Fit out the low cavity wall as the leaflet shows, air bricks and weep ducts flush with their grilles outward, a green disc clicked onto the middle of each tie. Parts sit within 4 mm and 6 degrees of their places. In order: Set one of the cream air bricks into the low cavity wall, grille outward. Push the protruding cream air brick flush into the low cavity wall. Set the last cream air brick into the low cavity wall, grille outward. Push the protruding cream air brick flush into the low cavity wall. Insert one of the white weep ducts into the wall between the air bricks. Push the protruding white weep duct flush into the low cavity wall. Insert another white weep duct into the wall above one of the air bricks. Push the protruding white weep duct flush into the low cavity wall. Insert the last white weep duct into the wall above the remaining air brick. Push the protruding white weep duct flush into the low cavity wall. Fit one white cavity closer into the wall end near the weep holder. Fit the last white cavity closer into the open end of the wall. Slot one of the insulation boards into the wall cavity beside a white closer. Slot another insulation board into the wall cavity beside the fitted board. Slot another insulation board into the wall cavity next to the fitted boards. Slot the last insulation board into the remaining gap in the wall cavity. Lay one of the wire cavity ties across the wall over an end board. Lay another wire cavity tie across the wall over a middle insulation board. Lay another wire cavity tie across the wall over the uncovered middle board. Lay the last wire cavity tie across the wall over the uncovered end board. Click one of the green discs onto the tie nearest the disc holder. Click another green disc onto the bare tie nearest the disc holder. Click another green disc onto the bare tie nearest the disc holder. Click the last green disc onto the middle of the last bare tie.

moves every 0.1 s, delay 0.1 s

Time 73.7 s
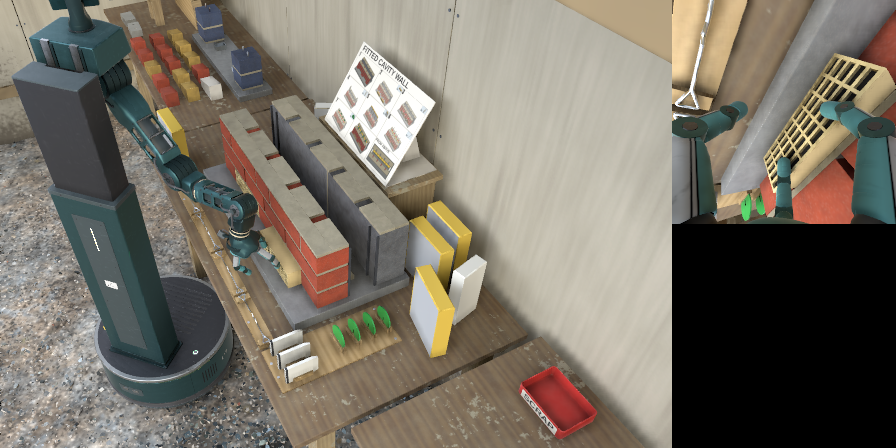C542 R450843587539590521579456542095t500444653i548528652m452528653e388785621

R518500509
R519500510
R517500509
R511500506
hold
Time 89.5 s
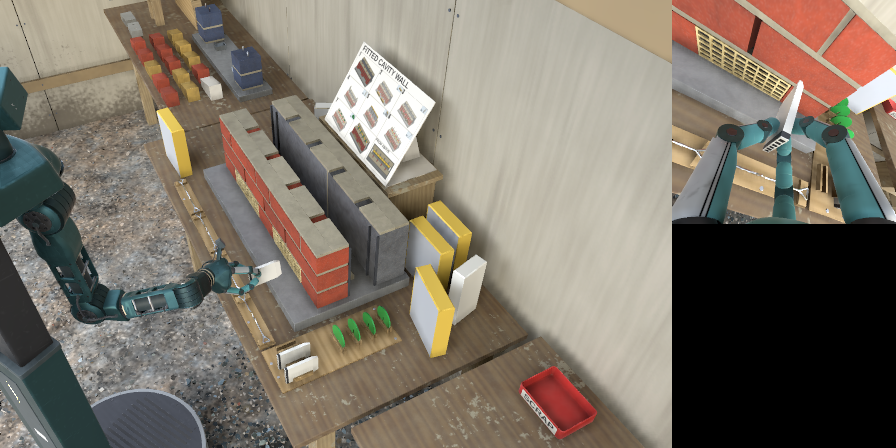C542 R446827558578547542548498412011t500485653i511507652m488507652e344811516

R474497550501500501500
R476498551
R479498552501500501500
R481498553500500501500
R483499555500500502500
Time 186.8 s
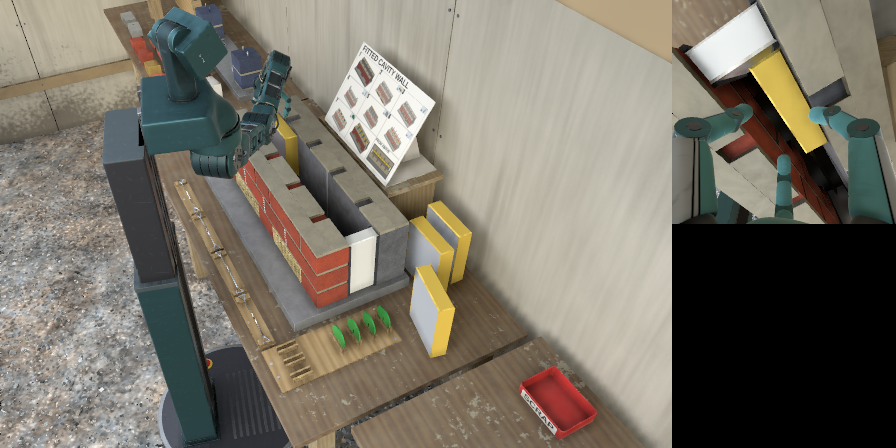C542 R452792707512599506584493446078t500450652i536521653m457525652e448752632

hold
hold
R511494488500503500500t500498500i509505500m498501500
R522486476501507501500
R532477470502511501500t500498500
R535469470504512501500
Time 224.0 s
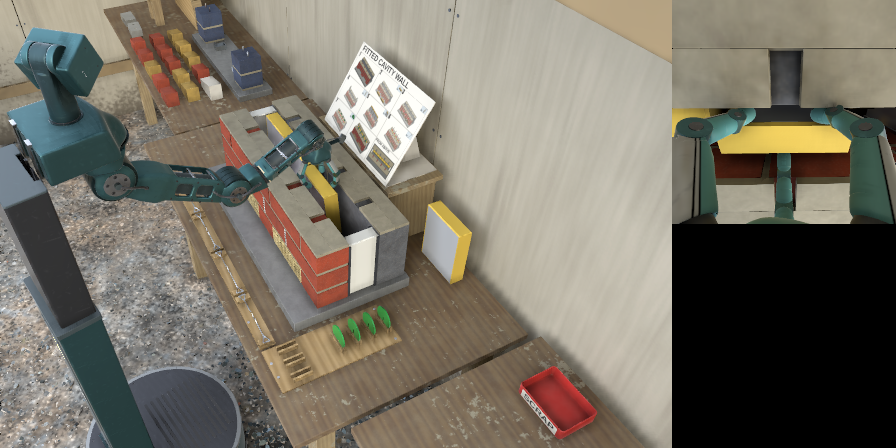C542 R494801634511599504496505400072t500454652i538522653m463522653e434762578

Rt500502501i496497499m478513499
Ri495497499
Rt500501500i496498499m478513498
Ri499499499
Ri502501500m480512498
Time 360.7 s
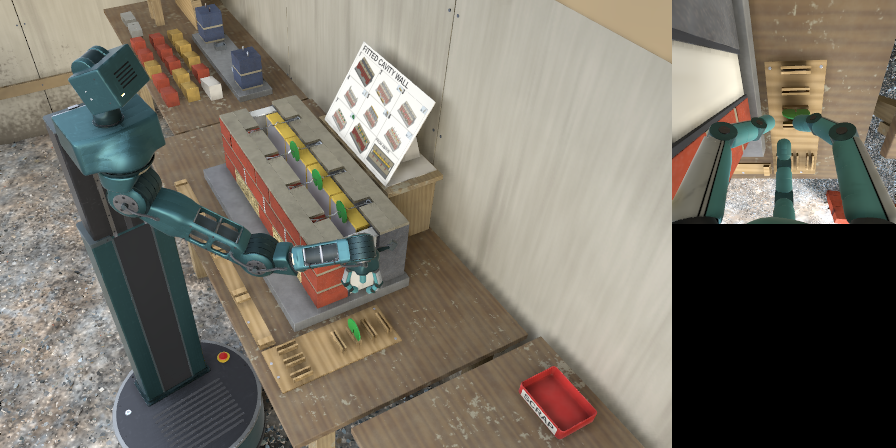C542 R524820537502600503494504400026t500478653i518511652m481511653e458777527

R491540482498499501500
R494531487
R497518494499500500500
hold
hold
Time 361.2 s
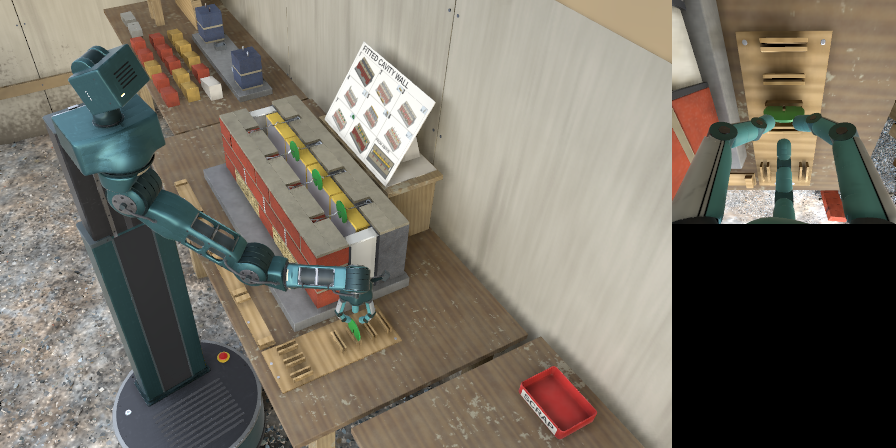C542 R520838528500600500496500400026t500478653i518511652m481511653e454781524

R500499500
R500502500
R500511500
R501520501500499500500
R501521501
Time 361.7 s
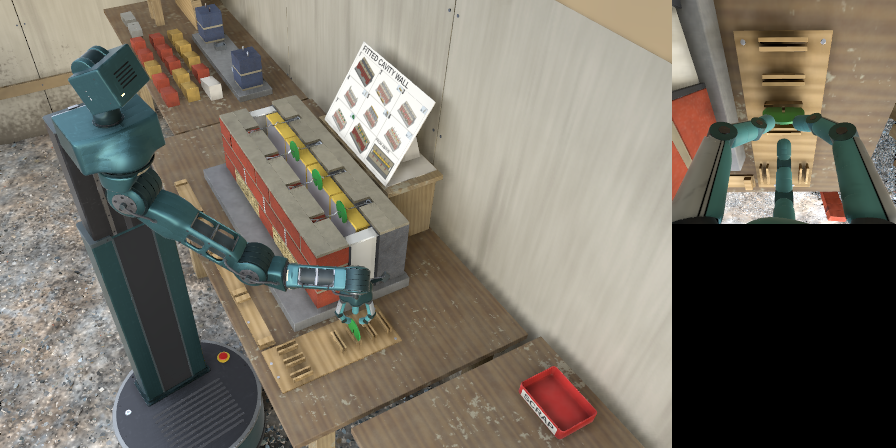C542 R520841528500600500496500400026t500478653i518511652m481511653e455781524

R501516501
R500509500
R499503500
hold
hold
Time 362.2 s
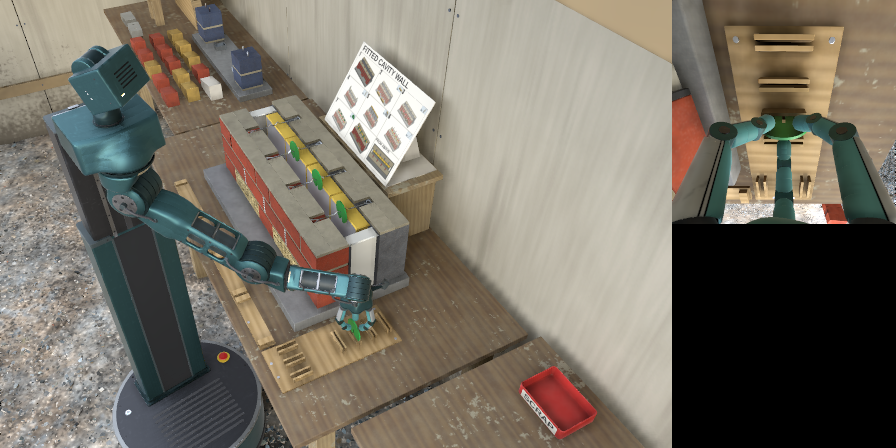C542 R520847529500600500497500400026t500478653i518511652m481511653e455780524

Rt500511500i491495500m508495500
Rt500513500i491495501m513493498
Rt500511499i490494499m513492496
R500500500i494497499m510494496
Rt500505498i495497498m514492492
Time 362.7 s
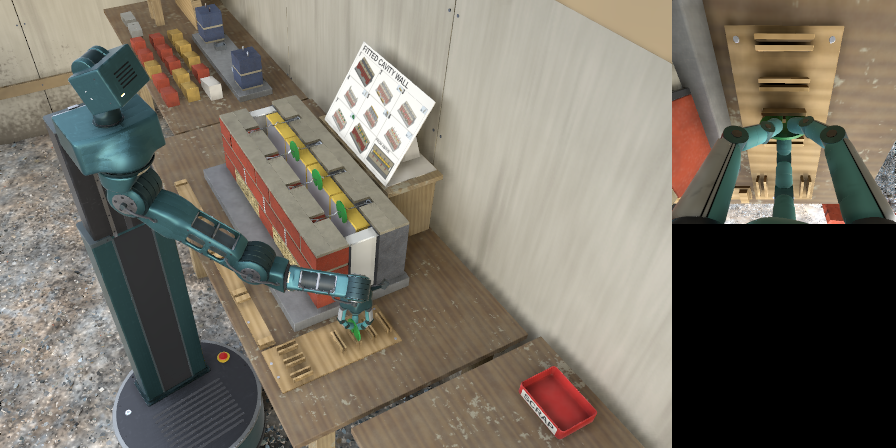C542 R520847529500600500496500400007t500489653i511506653m490506652e455780524

Rt500507498i493496498m516491492
Rt500509497i490494497
Rt500510495i488493495
Rt500511493i487492493
Rt500511492i487492491
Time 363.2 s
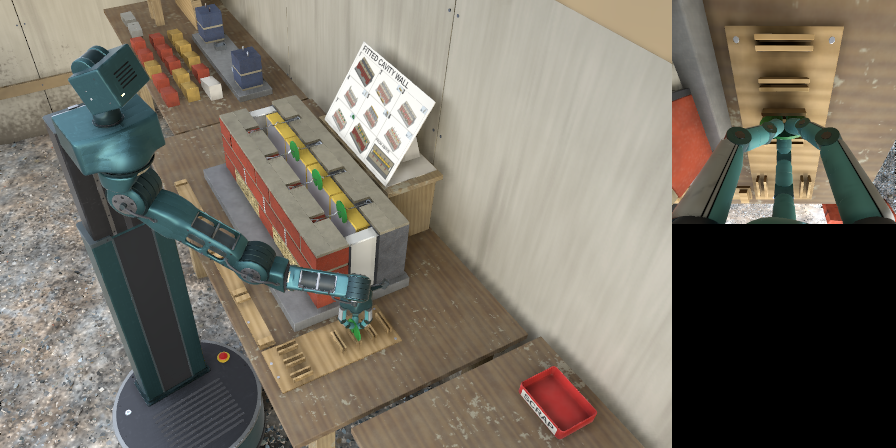C542 R520847529500600500496500400003t500491654i508505654m491505653e455780524

hold
hold
R500488500
R500475500
R500466501
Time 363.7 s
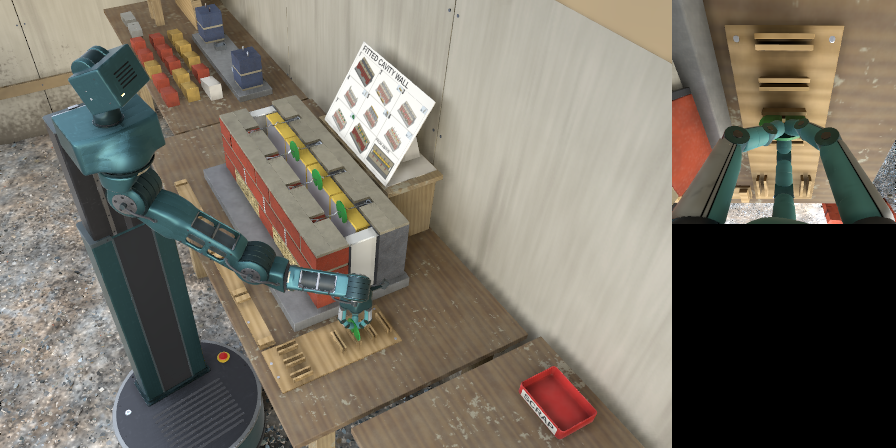C542 R520844529500600500496500400001t500492651i507504653m490506653e455781524

R501464501
R502463503500501500500t500498502i501500499
R504465505501502500500t500498504
R503478505t500498504i500500498
R501491502500500500500
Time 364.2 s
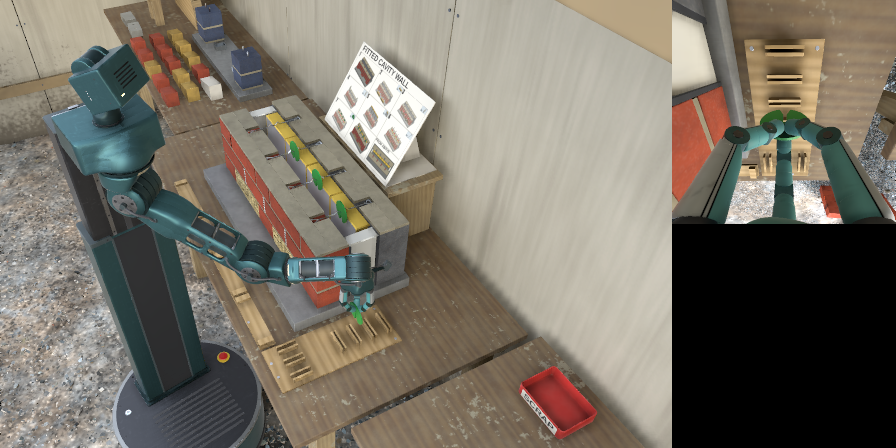C542 R521826530501600501495501400004t500491654i509505653m491505653e456779525

Rt500501499i497498498
Rt500503496i495497498
hold
hold
R504484505500502499500
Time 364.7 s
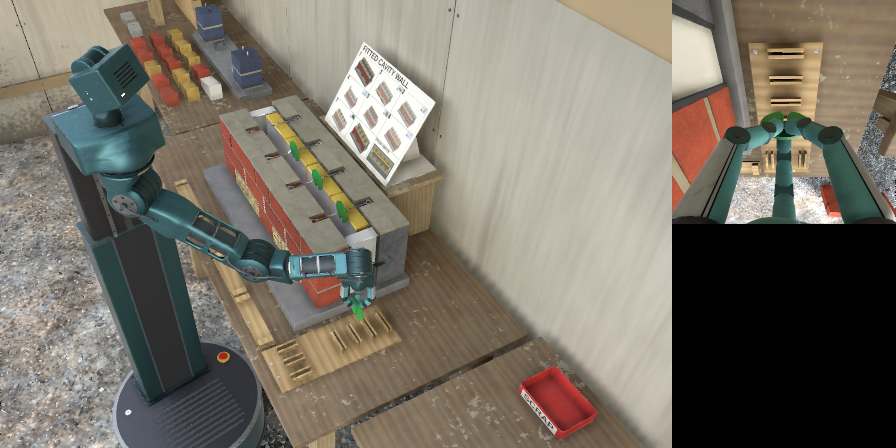C542 R521825531501600500495500400004t500490653i509505653m491505653e456779525

R508468510501503499500
R511455516501505498500
R513452520501507498500
R515450523501508498500
R516451524500508497500
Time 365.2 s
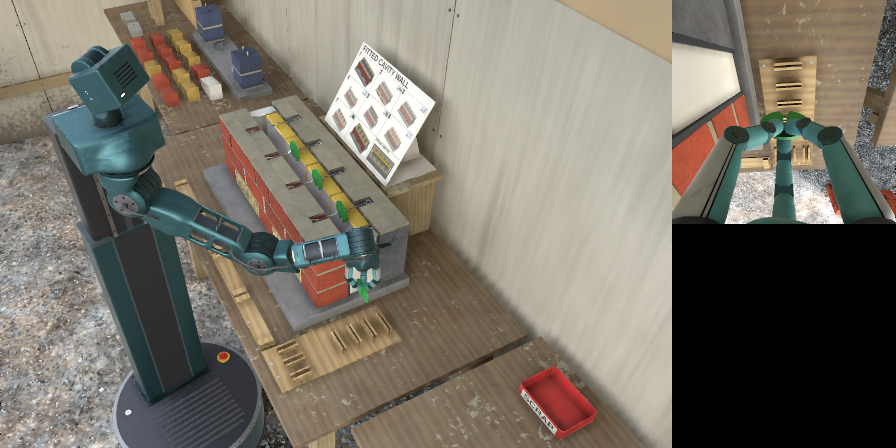C542 R526806538504600501487502401004t500490653i509505653m491505653e461771528

R515453527500509497500
R514453529500509497500
R512455533500508498500
R509457536500507498500
R505460539499505498500
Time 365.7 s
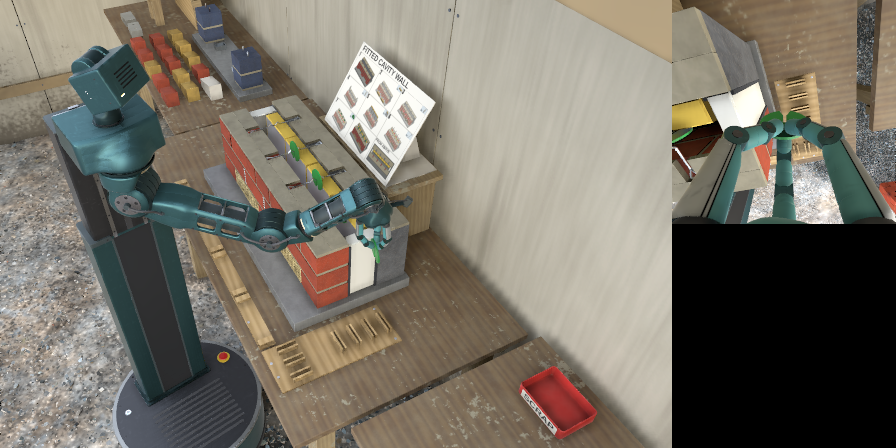C542 R533784551508600501473503404004t500490653i509505653m491505653e466760536

R501463542499504498500
R496468546499502499500
R491473549
R486480551499499501500
R482485552499497501500
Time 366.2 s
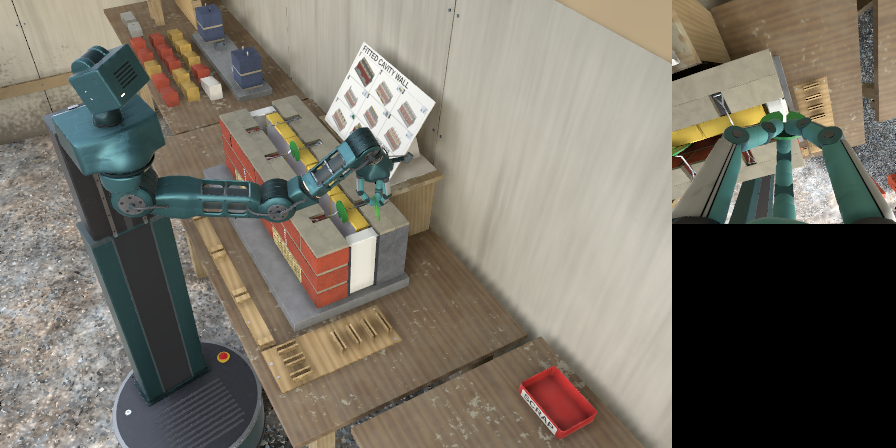C542 R533766574510600499467502405004t500490653i509505653m491505653e469748550

R479490552499495501500
R478493552499493501500
R477495551499492502500
R477497551500492503500
R476498551500491504500
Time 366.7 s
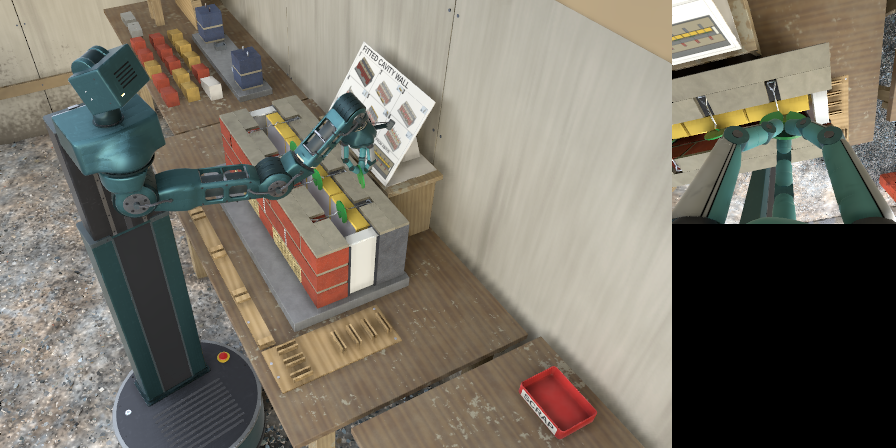C542 R522761601508600497477499403004t500490653i509505653m491505653e465745568

R476499551500491503500
R476501551500492503500
R475503551501493503500
R474504551501494503500
R475504549501495502500
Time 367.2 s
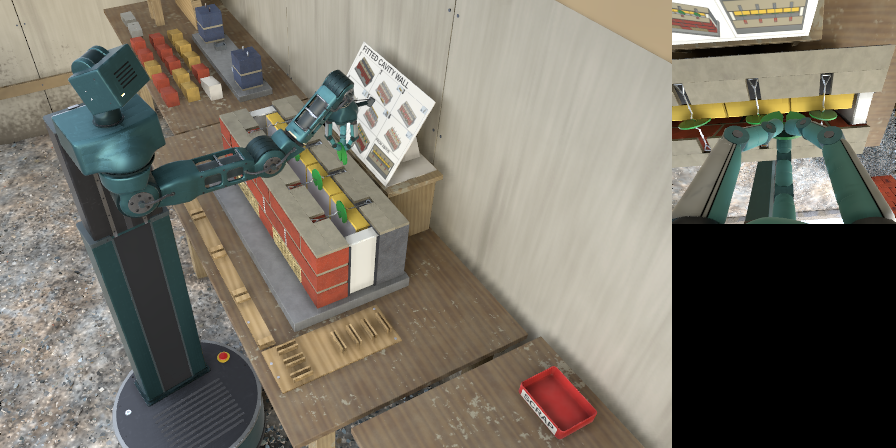C542 R507761630501600498492498400004t500490653i509505653m491505653e457738585

R478501543501497501500
R483498534501498500500
R490497520
hold
R500500500501500500500
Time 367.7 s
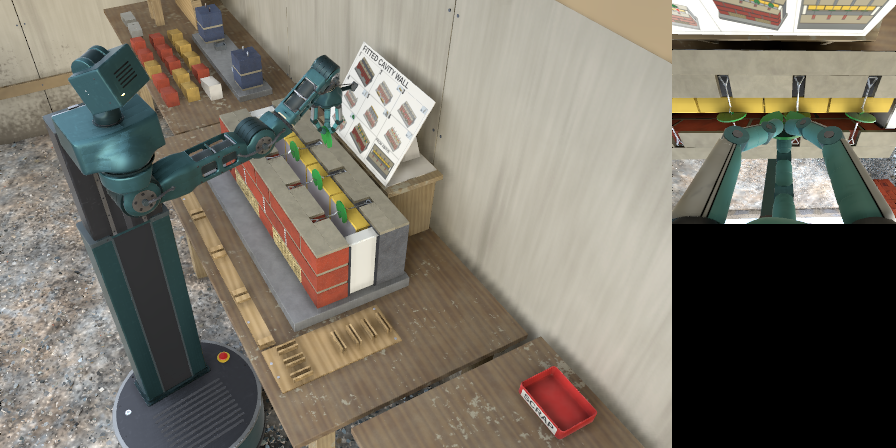C542 R498761647500600498497498400004t500490653i509505653m491505653e452732593

hold
hold
hold
B493500500
R500500499 B481500500
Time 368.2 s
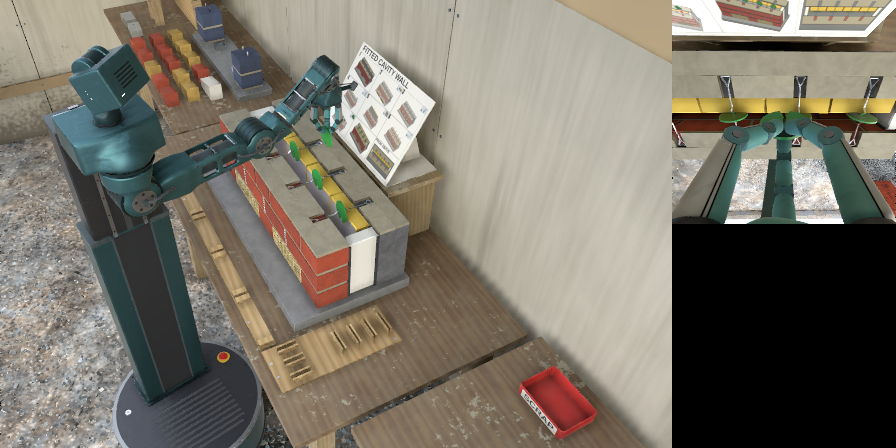C542 R499762647500600499497499400004t500490653i509505653m491505653e452733593

B467500500
B456500500
B446500500
B439500500
B436500500
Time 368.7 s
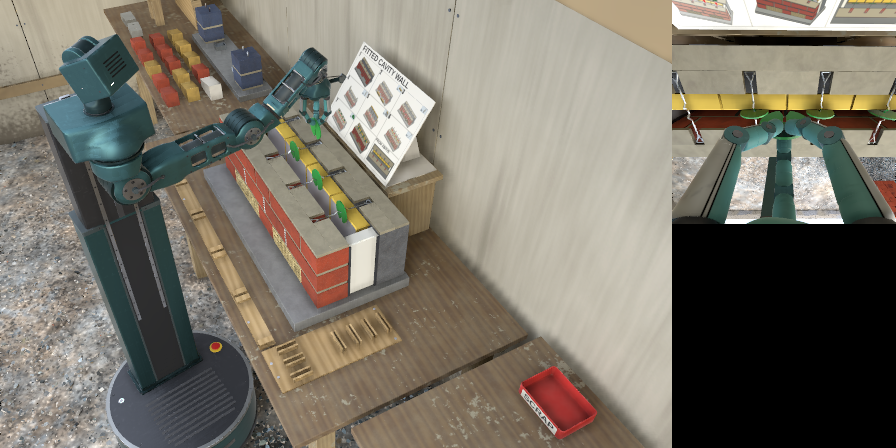C542 R486762664500600499497499400004t500490653i509505653m491505653e437733612

B435500500
B437500500
B442500500
B451500500
B461500500
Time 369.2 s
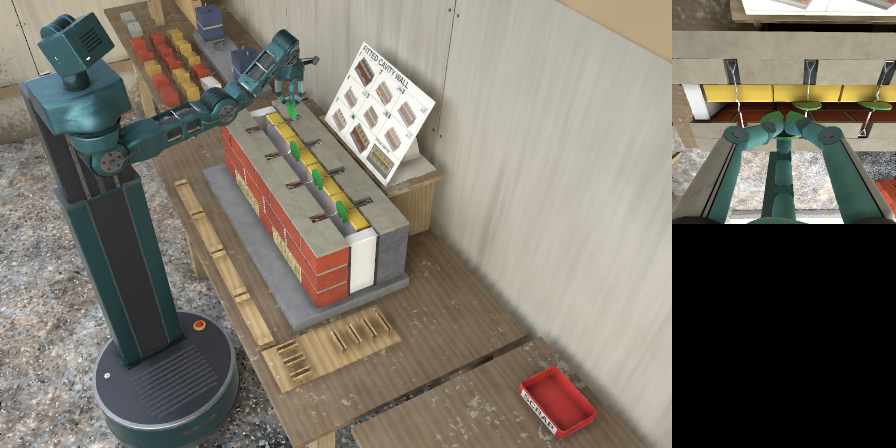C542 R468762687500600499497499400004t500490653i509505653m491505653e421733632

B474500500
B488500500
hold
hold
hold
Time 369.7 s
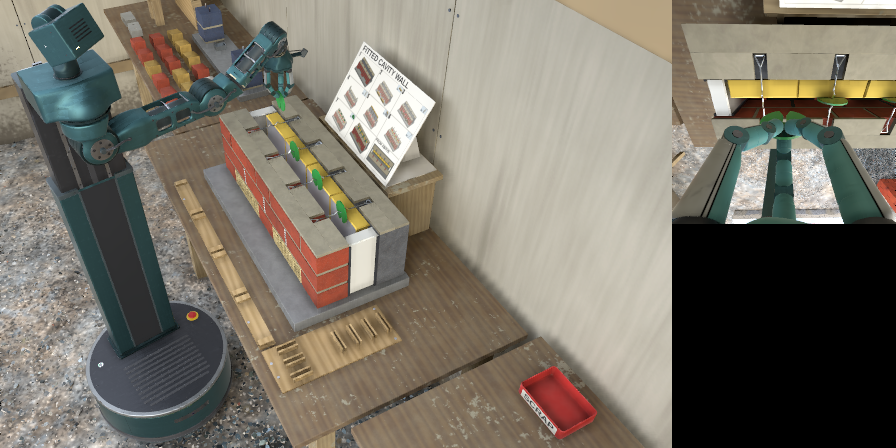C542 R461762696500600499497499400004t500490653i509505653m491505653e414733642

hold
hold
R493509508
R488520513
R483530520501500500500
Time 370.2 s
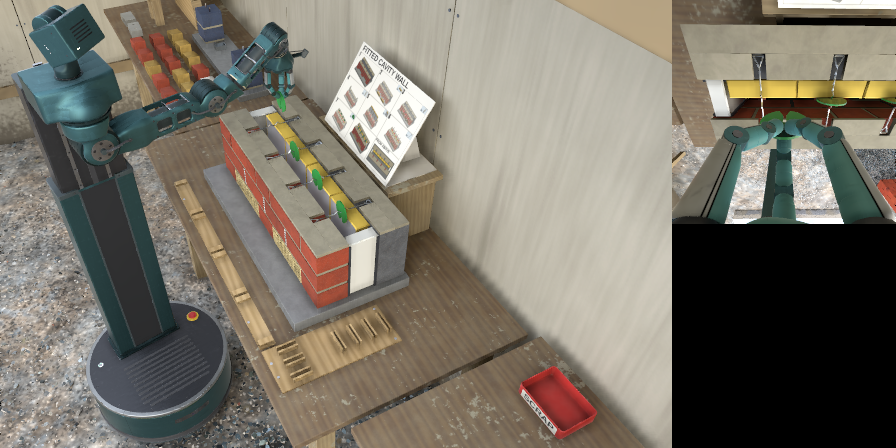C542 R459764698500600499497499400004t500490653i509505653m491505653e412737643

R481532523
R483530520
R488524513
R495514505
hold
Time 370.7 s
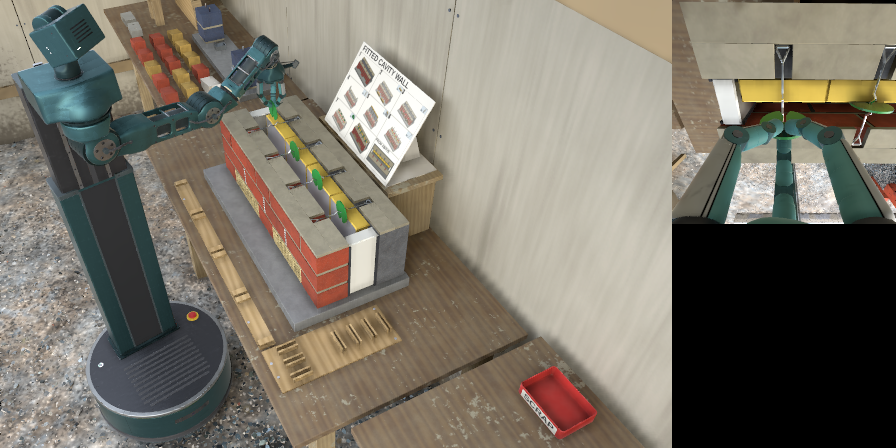C542 R451778707500600500497500400004t500490653i509505653m491505653e407748647

hold
hold
R500508500500501501500
R500517499500501502500
R500521499
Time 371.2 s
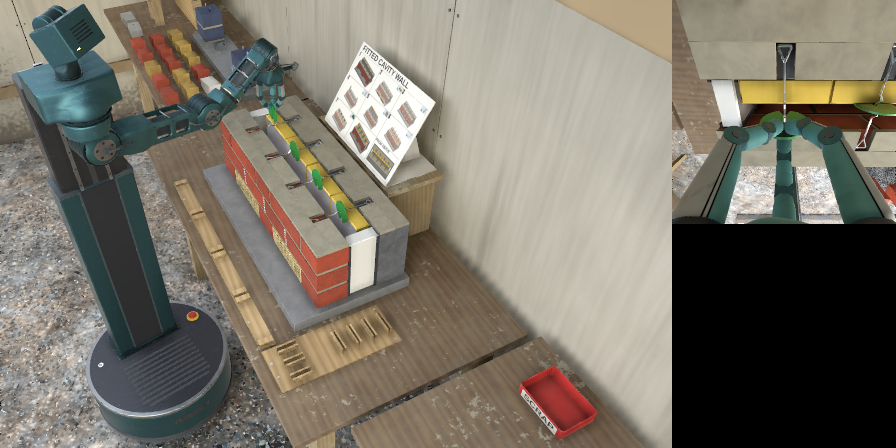C542 R452780707500600500496500400004t500490653i509505653m491505653e408748647

R501519500501500501500
R501519500
R501520500
R501517501
R500515500
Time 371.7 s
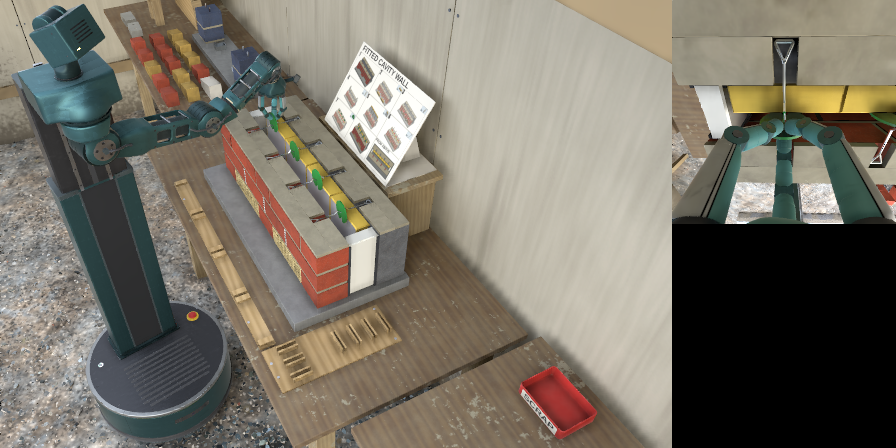C542 R452790707498600501496501400004t500490653i509505653m491505653e407754645

R500513500
R500516499
R500515500i498499500
Rt500503500i497499501
Rt500504500i496498501
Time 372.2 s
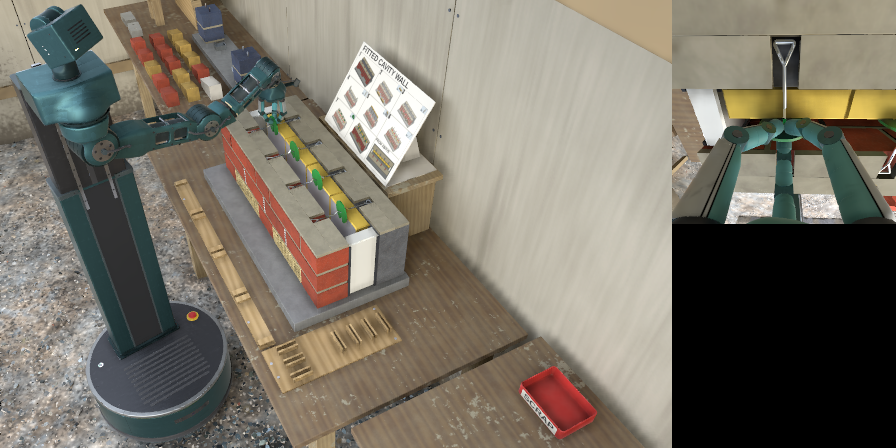C542 R452794707499600502496502400003t500490652i508505652m491505652e407756645

Rt500505499i495497499
Rt500506498i494496497
R500507500t500507497i493496495
R500503500
R500500500
R500497500
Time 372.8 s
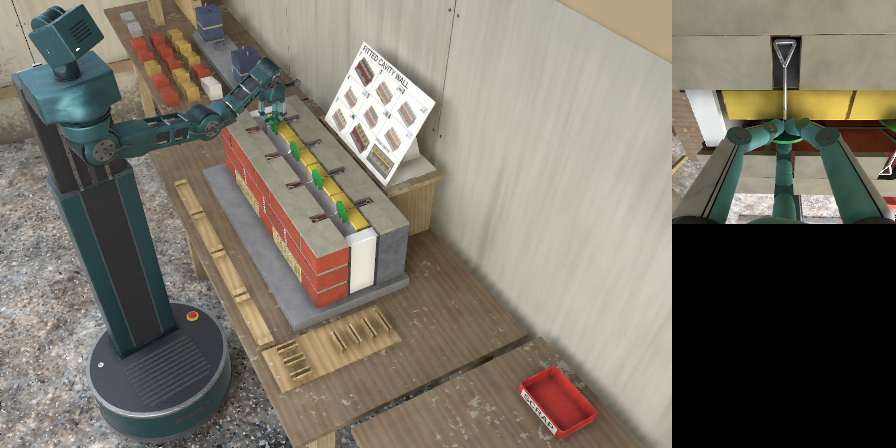C542 R452794707498600501496501400003t500491653i508505654m491505653e407756645

R500496499
hold
hold
hold
hold
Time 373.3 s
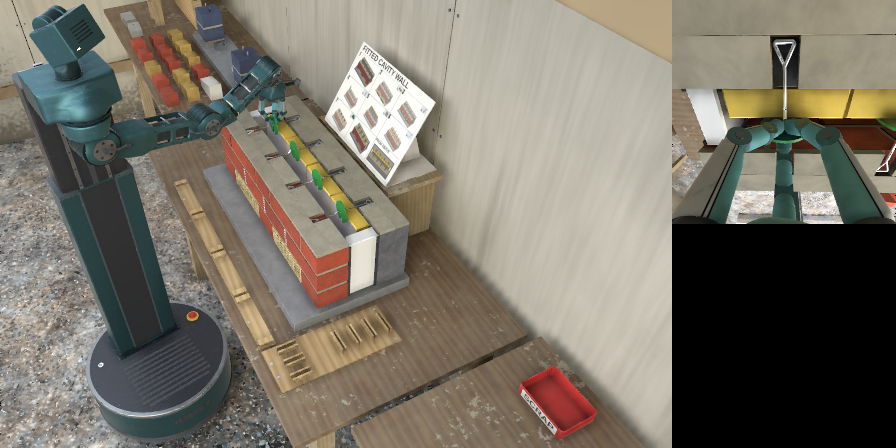C542 R452793707498600501496501400003t500491654i508505653m491505653e407755645

R500502500
R500504500
R499504500
hold
hold
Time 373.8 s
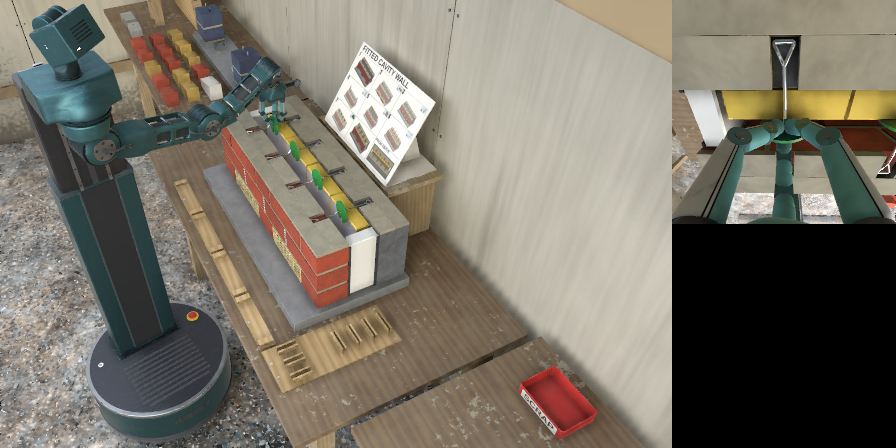C542 R452794707498600501496501400003t500491654i508505654m491505653e407756645

Rt500492500i505503500m505497497
Rt500489497i509505499m491505499
Rt500489497i509505499
Rt500487497i509505499m491505499
Rt500493502i505503501m488507501
Rt500499503i501500502m485509504
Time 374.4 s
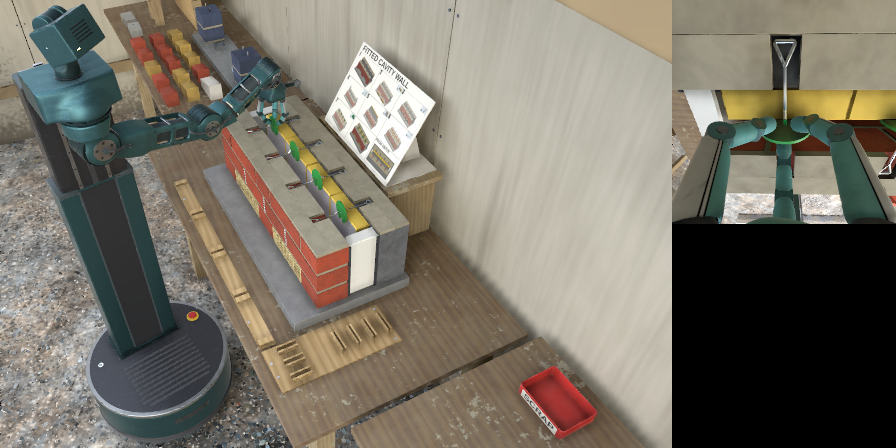C542 R452794707498600501496501400025t500476650i518511652m484509650e407756645

Ri498499502m486508506
R500500500t500503501i498499500m499501503
Rt500502500m507496499
Ri500500499m509495498
Ri501501499m506496498
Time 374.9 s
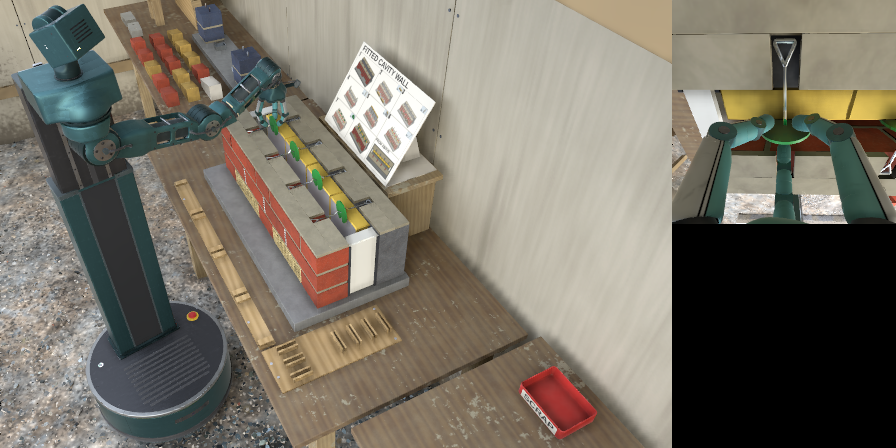C542 R452794707498600501496501400030t500478653i517510653m476514654e407756645

Rt500500499
R500497500t500499499i502501499m501499499
R500484499t500493500i506504500m495503499
R498470497t500488500i511506500m490506499
R491459490t500484500i514508500m486508500
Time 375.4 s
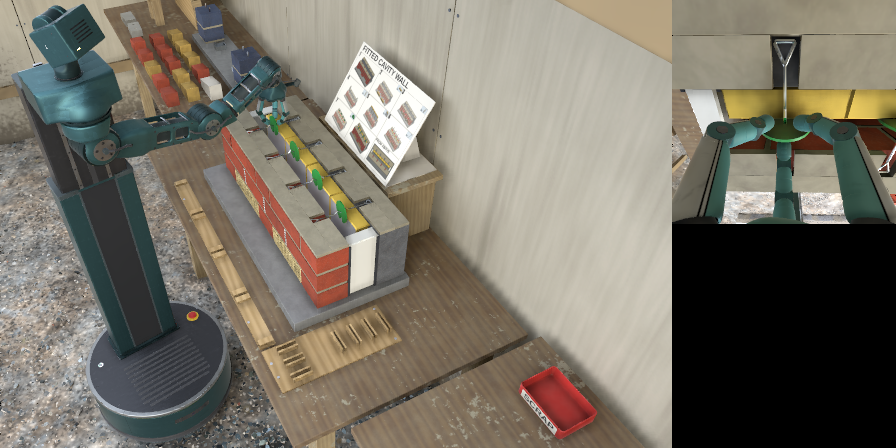C542 R452790707498600501496501400034t500474653i522512652m478513652e407753645

R483457482t500483500i516509500m485509500
R478459475t500483500i516509500m484509500
R476461473t500483500i516509500m484509500
R478467475t500483500i516509500m484509500
R482474480t500485500i514508500m486508500
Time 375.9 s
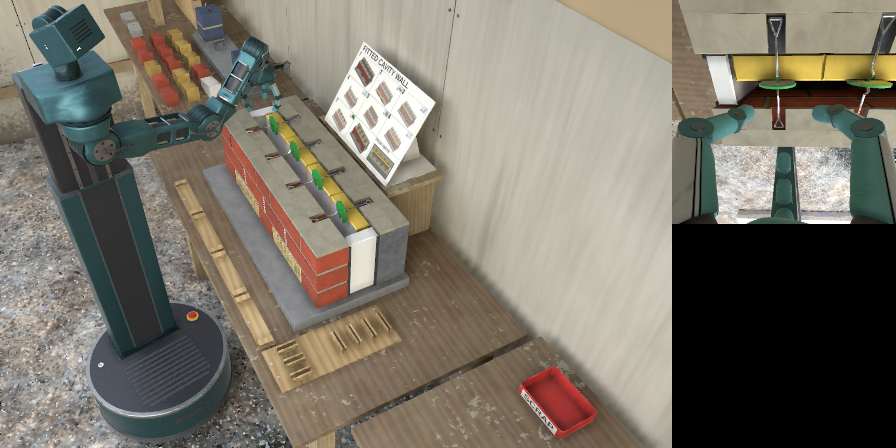C542 R443769696499600502496502400088t500447653i545526653m455526653e407756644

R489486488
R496495496
hold
hold
hold
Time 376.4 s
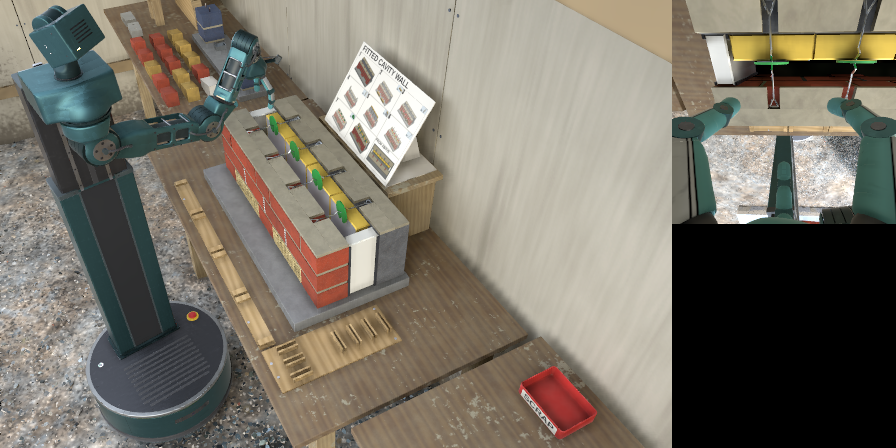C542 R439764692498600501496501400113t500435653i556532653m444532653e407756644

hold
hold
hold
hold
hold
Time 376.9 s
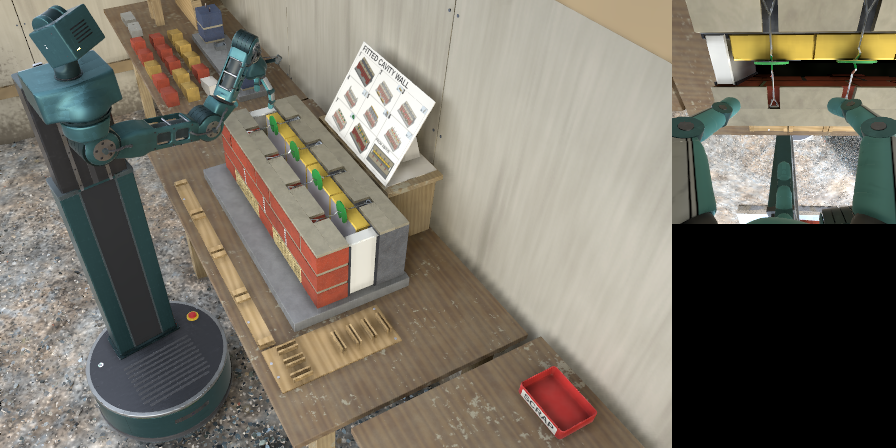C542 R439764692498600501496501400113t500435653i556532653m444532653e407756644

hold
hold
hold
hold
hold
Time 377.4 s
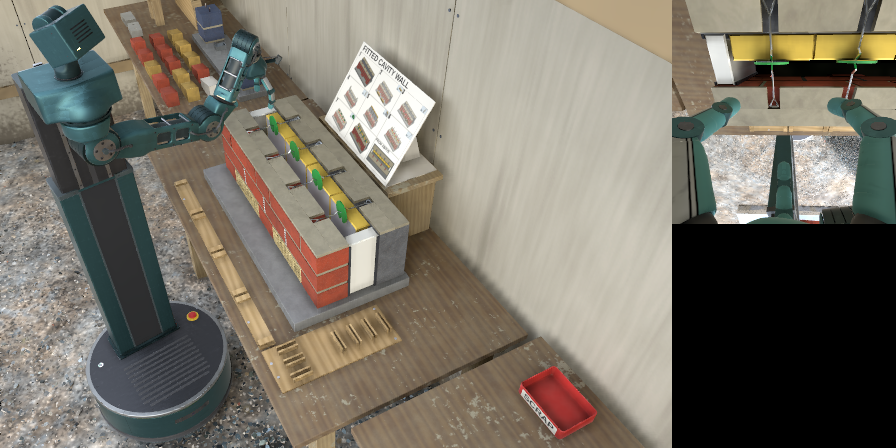C542 R439764692498600501496501400113t500435653i556532653m444532653e407756644

done
